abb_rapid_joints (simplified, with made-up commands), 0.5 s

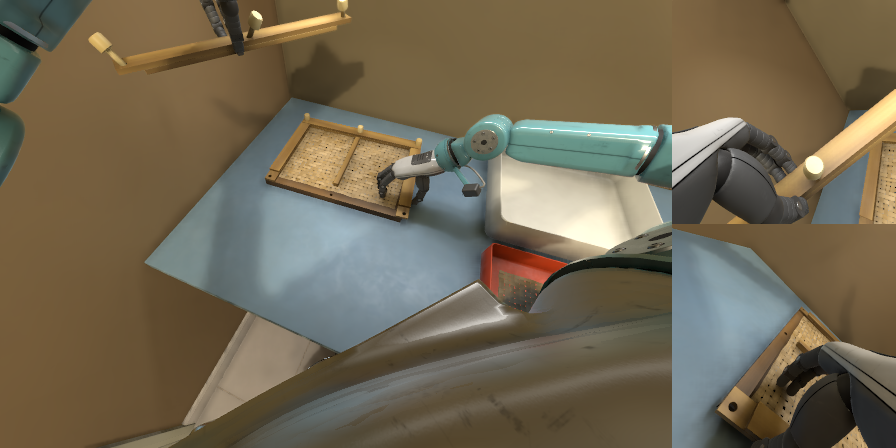R joints 21 82 -36 113 90 -35 -26, 418 -338 37, 3 4 -100, 71 70 5, 62, tips 15 8 124, 24 85 125, 6 85 125. L joints 106 -12 -63 55 44 -97 65, 597 -80 349, 6 -5 -100, -99 -13 -6, 24, tips 15 -27 125, 24 -65 125, 7 -65 125. Torso joints 292. Base. Head -26 57. Camera 137 -30 513, 49 -23 -84, -44 -90 0
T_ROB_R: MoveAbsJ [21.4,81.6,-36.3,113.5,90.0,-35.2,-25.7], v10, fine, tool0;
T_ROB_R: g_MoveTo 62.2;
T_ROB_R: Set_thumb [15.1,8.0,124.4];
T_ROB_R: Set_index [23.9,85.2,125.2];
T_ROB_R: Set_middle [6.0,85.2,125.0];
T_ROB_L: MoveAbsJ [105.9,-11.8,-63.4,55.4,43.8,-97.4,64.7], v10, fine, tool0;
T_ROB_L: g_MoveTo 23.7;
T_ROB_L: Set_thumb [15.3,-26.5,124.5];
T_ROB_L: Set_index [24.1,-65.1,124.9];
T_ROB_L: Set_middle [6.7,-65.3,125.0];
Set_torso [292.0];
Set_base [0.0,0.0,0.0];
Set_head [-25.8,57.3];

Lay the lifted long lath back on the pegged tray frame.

T_ROB_R: MoveAbsJ [23.0,79.1,-36.4,113.5,86.5,-37.4,-22.7], v30, fine, tool0;
T_ROB_R: g_MoveTo 62.3;
T_ROB_R: Set_thumb [15.3,7.7,124.5];
T_ROB_R: Set_index [24.4,85.4,124.9];
T_ROB_R: Set_middle [6.0,85.1,125.0];
T_ROB_L: g_MoveTo 9.1;
T_ROB_L: Set_thumb [16.9,-45.5,119.5];
T_ROB_L: Set_index [22.6,-55.6,122.0];
T_ROB_L: Set_middle [5.8,-57.8,122.4];
Set_base [-0.1,-0.2,0.0];
